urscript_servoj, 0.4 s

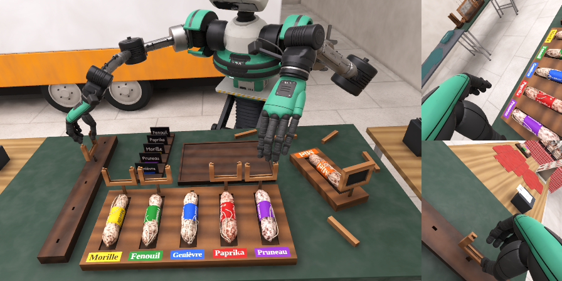R joints 91 42 -78 72 49 -87 78, 661 -316 949, -3 4 -100, 67 -74 -4, 26, tips 15 27 124, 21 68 125, 4 69 125, -13 68 122, -27 71 110. L joints 90 50 -50 81 63 -88 22, 627 319 1110, 0 0 -100, -100 0 0, 96, tips 15 12 123, 21 -106 124, 4 -106 125, -13 -107 122, -28 -104 102. Torso joints 229. Base. Camera 1148 475 1485, -70 -43 -57, -49 87 -5
servoj([1.5910, 0.7261, -1.3678, 1.2645, 0.8604, -1.5238, 1.3546]) # right
rq_move(185) # right
set_thumb([0.015, 0.027, 0.124]) # right
set_index([0.021, 0.068, 0.125]) # right
set_middle([0.004, 0.069, 0.125]) # right
set_ring([-0.013, 0.068, 0.122]) # right
set_little([-0.027, 0.071, 0.110]) # right
servoj([1.5635, 0.8738, -0.8655, 1.4193, 1.0951, -1.5341, 0.3770]) # left
rq_move(0) # left
set_thumb([0.015, 0.012, 0.123]) # left
set_index([0.021, -0.106, 0.124]) # left
set_middle([0.004, -0.106, 0.125]) # left
set_ring([-0.013, -0.107, 0.122]) # left
set_little([-0.028, -0.104, 0.102]) # left
set_torso([0.229])
set_base([0.000, 0.000, 0.0000])

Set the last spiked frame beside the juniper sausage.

servoj([1.5096, 0.7259, -1.3774, 1.2628, 0.8214, -1.4521, 1.3950]) # right
rq_move(198) # right
set_thumb([0.015, 0.026, 0.125]) # right
set_index([0.021, 0.067, 0.126]) # right
set_middle([0.004, 0.067, 0.126]) # right
set_little([-0.027, 0.070, 0.110]) # right
set_base([0.000, 0.000, 0.0001])
